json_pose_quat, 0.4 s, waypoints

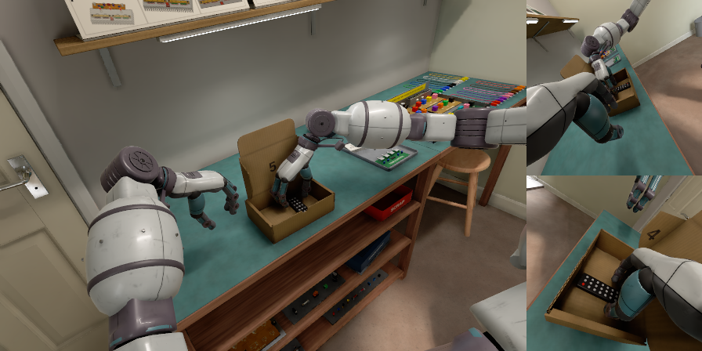R 744 53 836, 0 0 -100, 14 99 0, 53, tips 21 21 153, 29 96 155, 6 92 155. L 703 323 951, 2 -17 -99, -11 98 -17, 42, tips 21 -27 153, 29 -90 155, 6 -89 154. Base. Camera 159 499 1431, 72 -42 -56, -57 -82 -11
{"right": {"position": [0.744, 0.053, 0.836], "rotation": [0.002, -0.072, -0.997, -0.001], "gripper": 0.053, "thumb": [0.021, 0.021, 0.153], "index": [0.029, 0.096, 0.155], "middle": [0.006, 0.092, 0.155]}, "left": {"position": [0.703, 0.323, 0.951], "rotation": [0.003, -0.058, 0.995, -0.084], "gripper": 0.042, "thumb": [0.021, -0.027, 0.153], "index": [0.029, -0.090, 0.155], "middle": [0.006, -0.089, 0.154]}, "base": [0.000, 0.000, 0.000]}

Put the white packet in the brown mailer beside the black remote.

{"right": {"position": [0.739, 0.031, 0.909], "rotation": [0.003, -0.202, -0.979, -0.001], "gripper": 0.064, "thumb": [0.022, 0.016, 0.153], "index": [0.030, 0.100, 0.154], "middle": [0.006, 0.100, 0.155]}, "left": {"position": [0.702, 0.323, 0.952], "gripper": 0.043, "thumb": [0.021, -0.026, 0.153]}}
